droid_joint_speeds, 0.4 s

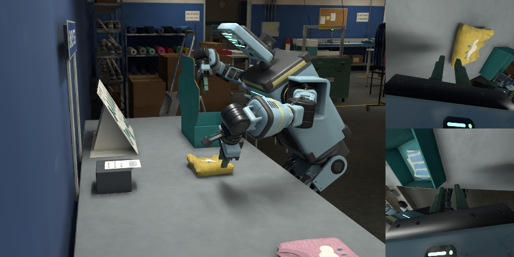R joints 132 80 -69 126 127 -90 54, 363 -278 188, 1 47 -88, 0 -88 -47, 22. L joints 125 66 -86 46 -59 106 -14, 520 555 79, -1 -58 -81, 1 -81 58, 24. Torso joints 308. Base. Camera 912 1805 515, -22 -95 -24, -97 22 0

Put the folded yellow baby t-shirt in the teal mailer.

[0.00, 0.00, 0.00, 0.00, 0.00, 0.00, 0.00, 0.80, -0.01, -0.06, -0.01, -0.12, -0.01, 0.02, -0.07, 0.78, 0.000, 0.000, 0.000, 0.000]
